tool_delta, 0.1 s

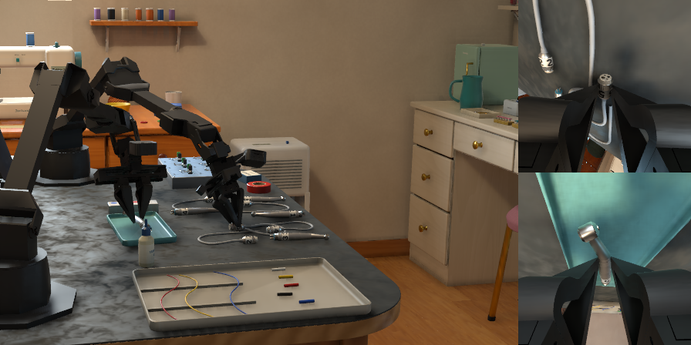R -244 465 1729, 21 88 -43, 86 4 50, 14. L -39 480 1754, 37 86 -34, -31 46 83, 15. Camera 1258, 0 21 98, 100 -1 0

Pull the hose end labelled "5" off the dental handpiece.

R503503506500500500490 L500500500500500500490
